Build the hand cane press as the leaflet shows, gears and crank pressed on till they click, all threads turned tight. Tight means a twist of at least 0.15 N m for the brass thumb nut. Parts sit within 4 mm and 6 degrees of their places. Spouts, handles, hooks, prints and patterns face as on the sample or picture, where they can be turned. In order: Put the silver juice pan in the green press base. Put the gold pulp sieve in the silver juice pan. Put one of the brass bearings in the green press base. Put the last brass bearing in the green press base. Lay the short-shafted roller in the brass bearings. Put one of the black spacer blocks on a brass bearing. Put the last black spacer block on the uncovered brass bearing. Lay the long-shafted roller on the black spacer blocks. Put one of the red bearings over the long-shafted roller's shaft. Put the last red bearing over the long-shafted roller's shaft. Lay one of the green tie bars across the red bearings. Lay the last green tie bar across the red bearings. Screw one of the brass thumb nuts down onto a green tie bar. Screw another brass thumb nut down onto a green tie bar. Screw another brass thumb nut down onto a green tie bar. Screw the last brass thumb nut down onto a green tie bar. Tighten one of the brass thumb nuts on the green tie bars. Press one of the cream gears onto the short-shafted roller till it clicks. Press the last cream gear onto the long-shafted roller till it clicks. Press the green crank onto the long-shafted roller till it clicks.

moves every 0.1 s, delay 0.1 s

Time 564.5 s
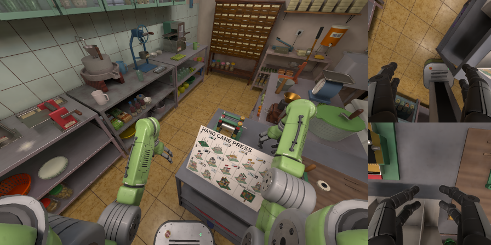C547 R609636341499600501588501453039t519472647i518527646m482528647r482472646e570593276 L463651333500600500600500499126t518574647i518426647m482426647r482574647e453612260

R538509454499497499500
R537508452
R536507452500498499500
R536507452500498499500
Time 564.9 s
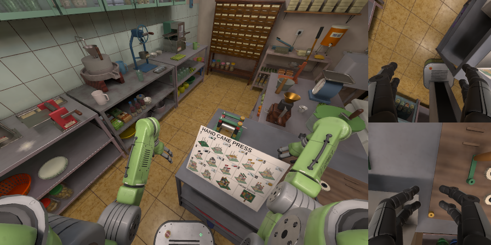C547 R628641319499600501590501457039t519472647i518527646m482528647r482472646e574598267 L463652333500600500600500499126t518574647i518426647m482426647r482574647e452612260

R535507451499498500500
R535506451499497500500
R534506451500497499500
R534506451500498499500
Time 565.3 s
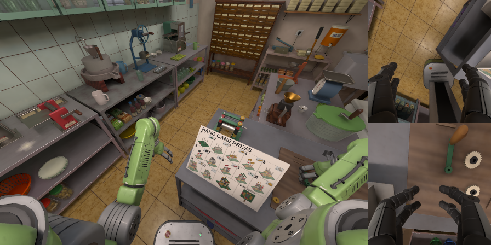C547 R644644298499600501592501460039t519472647i518527646m482528647r482472646e580600261 L463652333500600500600500499126t518574647i518426647m482426647r482574647e452612260

R533506450499498499500
R533506450499497499500
R533506450500497499500
R533506450500497499500
